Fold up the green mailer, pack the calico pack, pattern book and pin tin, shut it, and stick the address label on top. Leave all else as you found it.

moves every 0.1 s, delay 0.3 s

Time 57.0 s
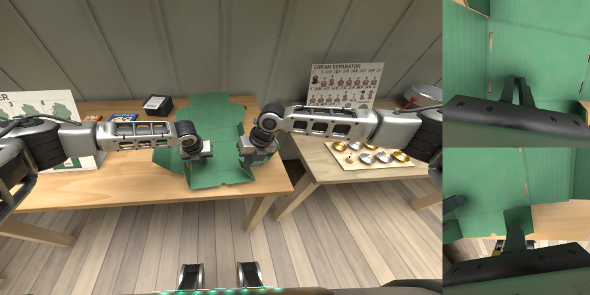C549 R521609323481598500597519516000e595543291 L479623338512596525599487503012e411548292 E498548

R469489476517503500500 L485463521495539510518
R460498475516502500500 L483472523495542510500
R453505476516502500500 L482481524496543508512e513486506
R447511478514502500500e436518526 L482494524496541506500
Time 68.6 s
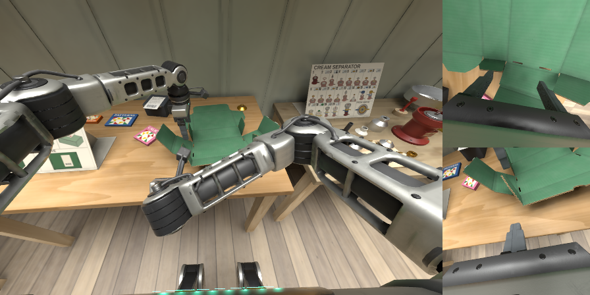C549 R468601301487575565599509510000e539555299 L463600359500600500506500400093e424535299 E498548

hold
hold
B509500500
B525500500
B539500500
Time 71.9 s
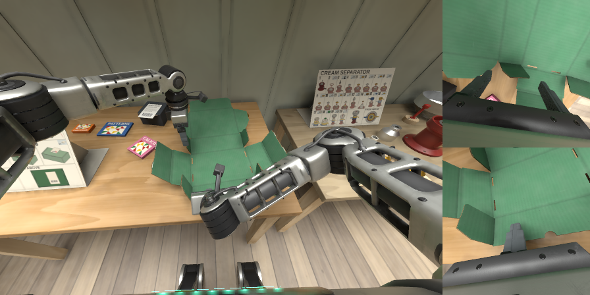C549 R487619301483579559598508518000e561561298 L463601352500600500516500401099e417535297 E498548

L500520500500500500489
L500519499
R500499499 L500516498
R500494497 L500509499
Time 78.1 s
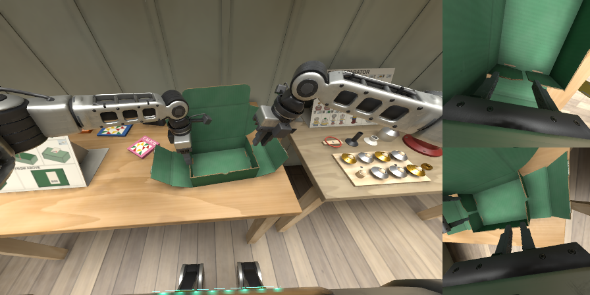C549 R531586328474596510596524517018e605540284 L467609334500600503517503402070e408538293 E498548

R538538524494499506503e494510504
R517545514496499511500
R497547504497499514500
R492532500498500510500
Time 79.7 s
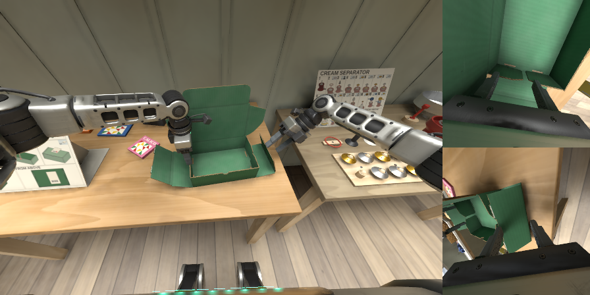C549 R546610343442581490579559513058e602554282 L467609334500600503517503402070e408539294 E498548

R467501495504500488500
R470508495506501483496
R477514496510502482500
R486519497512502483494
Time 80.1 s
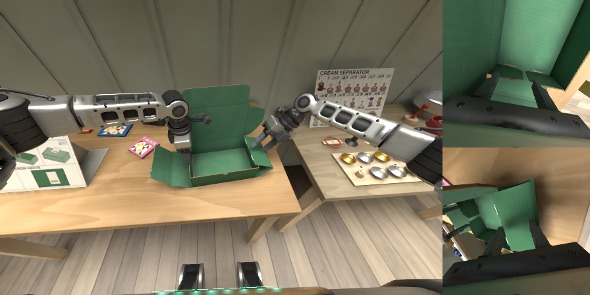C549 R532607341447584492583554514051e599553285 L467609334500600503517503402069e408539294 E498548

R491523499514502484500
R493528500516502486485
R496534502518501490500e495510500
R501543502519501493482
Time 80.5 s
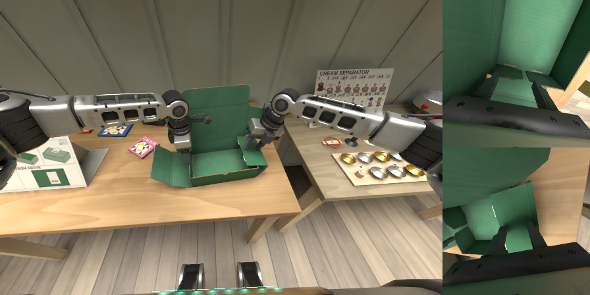C549 R526607340475596508596524516044e595548290 L467609335500600503518503402069e408539294 E498548

R500503504498500500500 L500503504499500500500
R504505504491500501512
hold
hold
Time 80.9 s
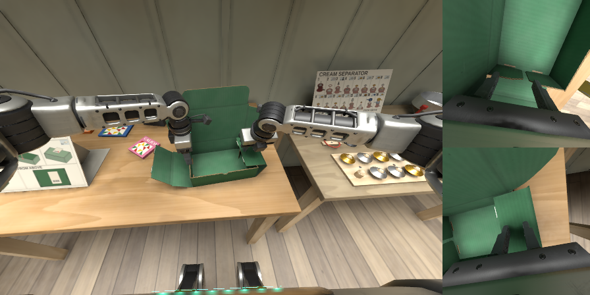C548 R525607341491593536598502517021e594547293 L467610335500600503517503402069e409539295 E498548

R502505500
L501504499
R502505500 L500504499
hold
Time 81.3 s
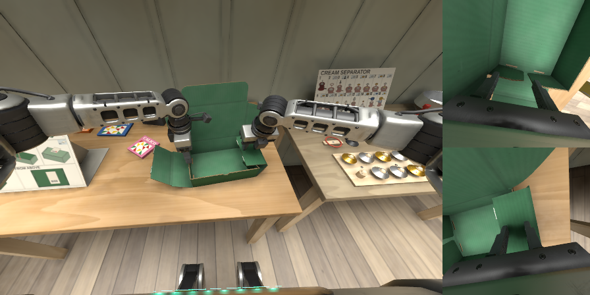C549 R525606341490595529598505517033e594546291 L467609335500600503518503402070e409538294 E498548

L501504497
L502505491497500500500
L503507487495500500500
L503512489
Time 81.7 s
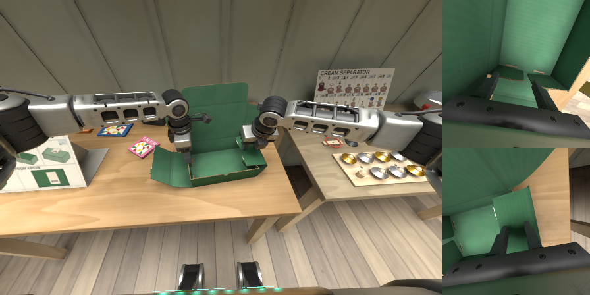C549 R525607341490595529598505517033e594546291 L467609335500600503518503402070e409539294 E498548

R502504501499501497503 L502515493
R502502501499500492500 L502515494
R502499501498499488500
R503497501497500486500
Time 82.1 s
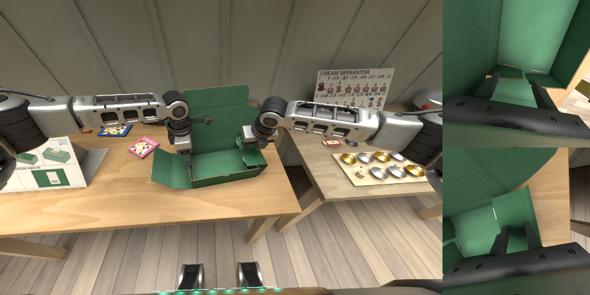C549 R525607341490595529598505517033e594546291 L468609332500600502518502402068e408539294 E498548

R504496501497500489519
R506498501496500497500
R509501502495500503517
R511502502494500506500
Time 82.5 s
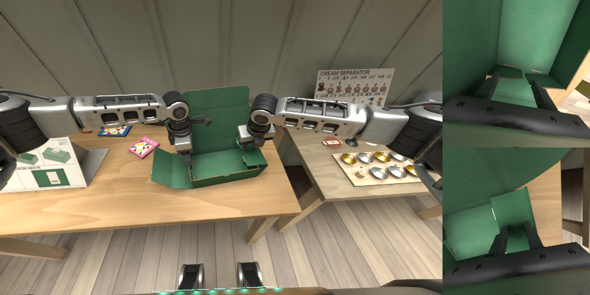C549 R526606341504596527598491517036e588544295 L468609332500600502518502402068e408539294 E498548

R510502502494500507513
R509502502494500508500
R508502502494500509500
R504505501493500513500
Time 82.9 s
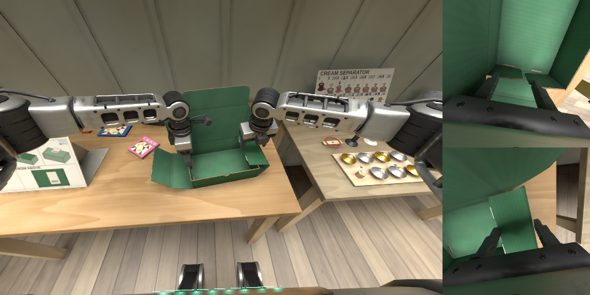C549 R529605341503598520598494518072e590544295 L468609332500600502518502402068e409539294 E498548

R501507500492499516500
R499508499493499518500
R498508499493499518497
R497507499492499518500
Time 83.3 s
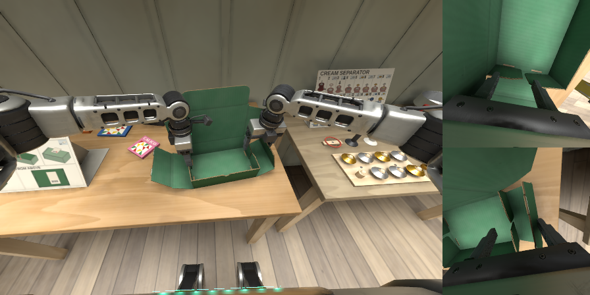C549 R532606341488599511598510518085e595545291 L468609332500600502518502402068e409539294 E498548

R494506499492499517482
R489504499493498515500
R484503498494498510488
R481506497497499502500
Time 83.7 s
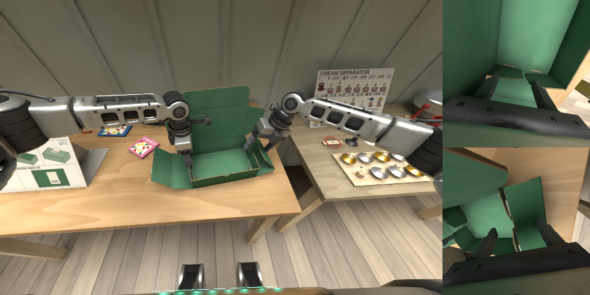C549 R531609340462592499591538517082e599550286 L468609332500600501518502402068e408539294 E498548

R479508496499499498500e490500508
hold
R486509497499499502500
hold
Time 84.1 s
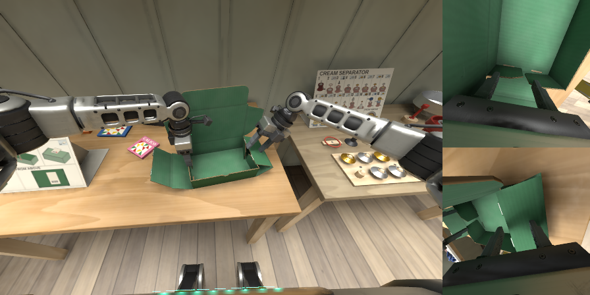C549 R529608341452587492586549514054e597553287 L467609332499600502519502402068e408539294 E498548

hold
hold
R494504498499498504504
R499500499499497505519
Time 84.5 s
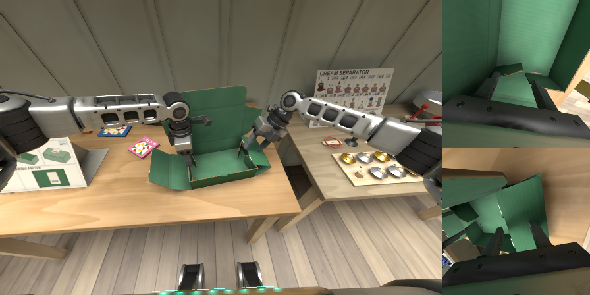C549 R527608340455589492588545515054e596551289 L467609332499600502519502402069e408539294 E498548

R505495501499497506500
R510490503498498508524
R514488504498499511500
R516488504497500513509
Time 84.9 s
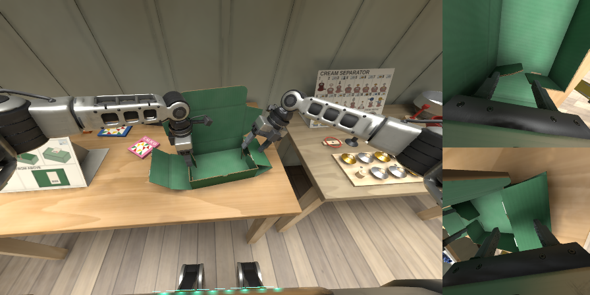C549 R527607340454588491587547517073e596551288 L468609332500600502519502402068e409539294 E498548

R518495505497500513500
R518504505497500512504
R516512505498500509500
R511517503498500507500
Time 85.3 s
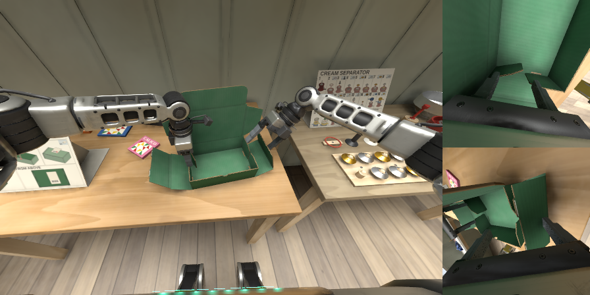C549 R533602341441580488578560516106e600552285 L468609332500600502519502402068e408539294 E498548

R504521501499500505500
R499521501499500503500
R497514501
hold
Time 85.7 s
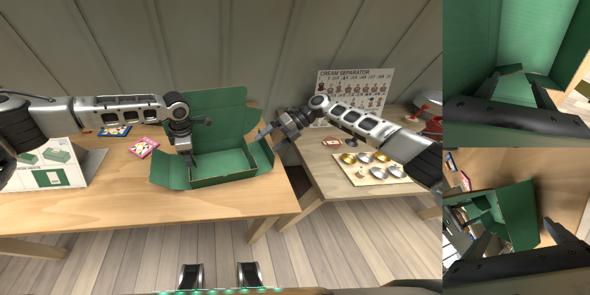C549 R540606342430570485568572514110e600556283 L468609332500600502519502402068e408539294 E498548

R500501501500500500500
hold
R499501501
R494501500 L500515497500501500500
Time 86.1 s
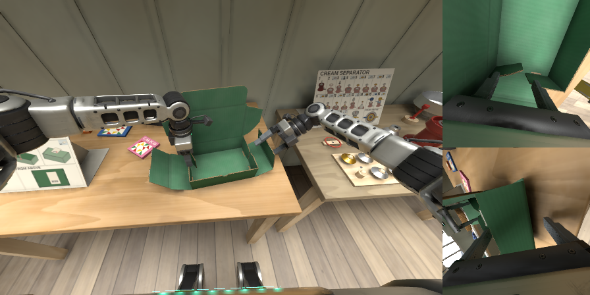C549 R539612342428567484566574514110e598559283 L468609332500600502519502402068e408539294 E498548

R489501499 L500515499503501500500
R486499498 L500514499502501501500
R484497498 L500514497500501501500
R484494498500500499500e501495502 L500514496499500500500
R485491497501500497500
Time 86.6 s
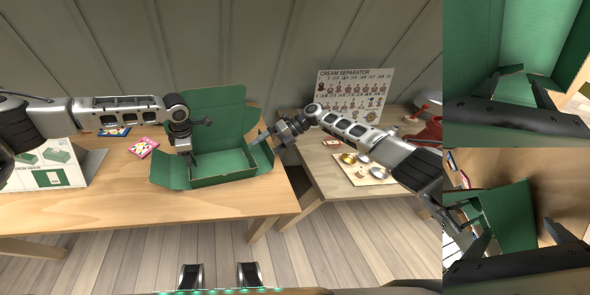C549 R536612342428567484566574514110e597560283 L468609333499600507518507402068e408539293 E498548

R485490497501500496500
R484491498501500496500
R483493498500500497500
R483494497500500497500
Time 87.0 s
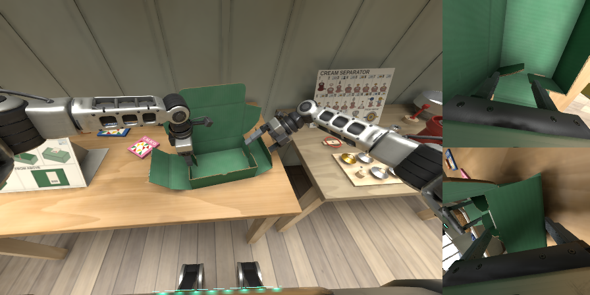C549 R530608340430570485568572515110e598558284 L468609333499600508518509402068e408539293 E498548

R482496497
R484498497500500500486
R492501499500500499500
R500505501500500498473
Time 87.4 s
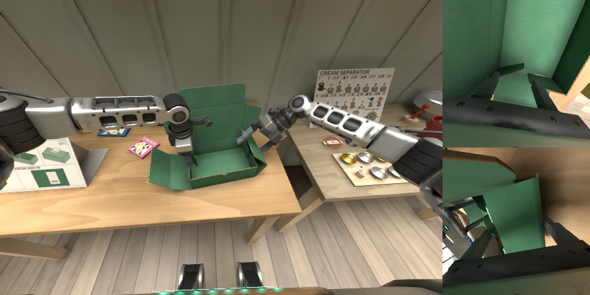C549 R523605339434574486572568515110e597556286 L468609333499600508518509402068e408539293 E498548

R504506501
R505507501500500499460
R505507502501500498500
R502504502501500499490
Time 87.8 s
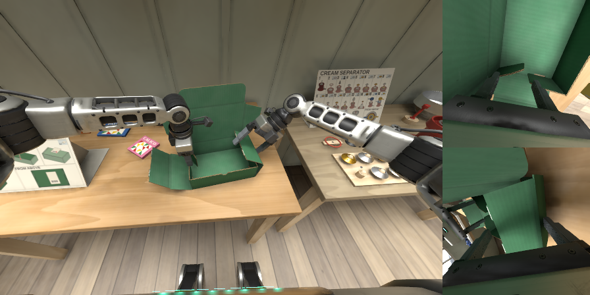C549 R520605338436575486574566515110e595556287 L468609333499600509518509402068e408539293 E498548

R498503501500500500490
R499504501500500500490
R498502501500500501490
R496500501500500503490
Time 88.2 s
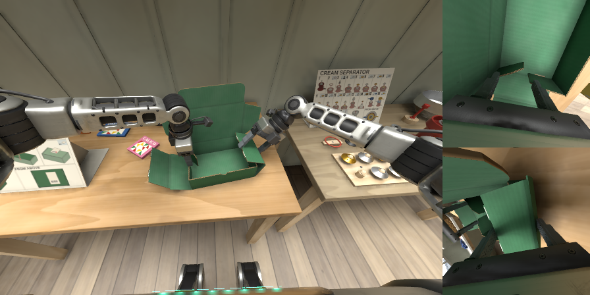C549 R524608339439578487577562516084e596556286 L468609333499600509519509402068e408539293 E498548

R494499500500500503490
R493498500500500503490
hold
hold
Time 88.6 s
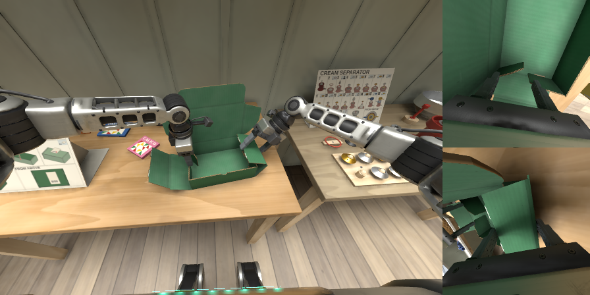C549 R525610339441580487578560516079e596555286 L468609333499600509519509402068e408539293 E498548

hold
R492496500499500506516 L498513495
R491494500499500507531 L496513495
R493494500 L495513495
R497495501499500505500 L494513494
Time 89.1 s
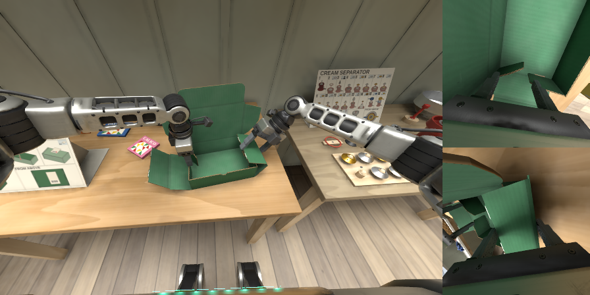C549 R525609339442580487579560516079e596555286 L468609333499600509519509402068e407539293 E498548

R495493500498500509500
R493491500497500512500
R493490500497500513500
R494492500497500513492
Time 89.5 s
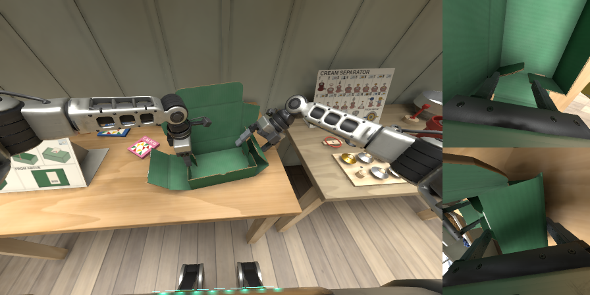C549 R523606339435575486573566516110e596556286 L467609333499600509518509402068e406539293 E498548

R497497500498500509500
R500502500499500503488
R501504501
R502504501500500500491e501498500
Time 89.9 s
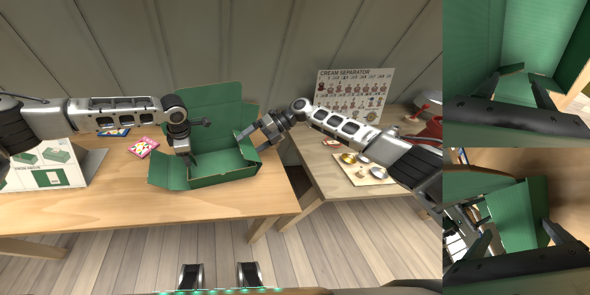C549 R520603338423562483560579513102e596559284 L467609333499600509518509402068e406539292 E498548

R502504501 L498514496
R502504501500500500491
R502505501
R502505502500500500492
